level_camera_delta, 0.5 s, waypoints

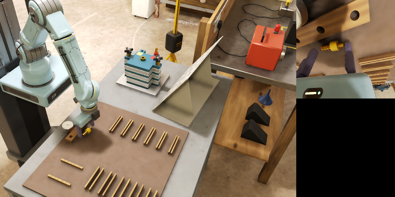R -211 923 858, 0 100 0, 53 0 85, 67. Base. Camera 962, 3 66 75, 100 -4 0

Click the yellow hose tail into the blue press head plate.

R500510500500500500500 B500500500
